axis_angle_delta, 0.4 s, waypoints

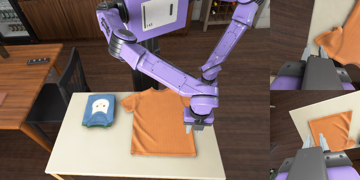R 653 -126 241, 0 0 -100, -48 -88 0, 30. L 421 132 52, 0 1 -100, -38 -92 0, 30. Base. Camera 897 -409 894, -62 18 -76, 38 92 -9

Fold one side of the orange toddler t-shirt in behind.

right position: -0.3 -0.7 0.0; rotation: -0.05 -0.04 -1.00 0.9
left position: 0.9 -3.1 0.0; rotation: -0.06 0.00 -1.00 4.3
base: 0.0 0.0 2.8
